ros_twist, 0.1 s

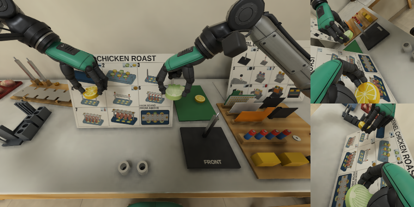R 449 -58 203, -1 0 -100, 29 96 0, 50, tips 16 13 125, 23 77 125, 6 78 126, -10 43 56, -22 41 51. L 450 203 208, 0 -1 -100, 0 100 -1, 43, tips 15 -16 125, 24 -74 125, 6 -73 125, -10 -41 65, -22 -39 59. Base. Head 0 34. Camera 167 0 427, 71 0 -71, 0 -100 0

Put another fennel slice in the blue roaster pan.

right_twist: {linear: {x: 0.000, y: 0.000, z: 0.000}, angular: {x: 0.00, y: 0.00, z: 0.00}}
right_gripper: {position: 0.035}
right_thumb: {thumb_x: 0.000, thumb_y: 0.000, thumb_z: 0.000}
right_index: {index_x: 0.000, index_y: 0.000, index_z: 0.000}
right_middle: {middle_x: 0.000, middle_y: 0.000, middle_z: 0.000}
right_ring: {ring_x: 0.000, ring_y: 0.000, ring_z: 0.000}
right_little: {little_x: 0.000, little_y: 0.000, little_z: 0.000}
left_twist: {linear: {x: 0.000, y: 0.000, z: 0.000}, angular: {x: 0.00, y: 0.00, z: 0.00}}
left_gripper: {position: 0.039}
left_thumb: {thumb_x: 0.000, thumb_y: 0.000, thumb_z: 0.000}
left_index: {index_x: 0.000, index_y: 0.000, index_z: 0.000}
left_middle: {middle_x: 0.000, middle_y: 0.000, middle_z: 0.000}
left_ring: {ring_x: 0.000, ring_y: 0.000, ring_z: 0.000}
left_little: {little_x: 0.000, little_y: 0.000, little_z: 0.000}
cmd_vel: {linear: {x: -0.024, y: 0.240}, angular: {z: 0.00}}
head: {pan: 0.00, tilt: 0.00}
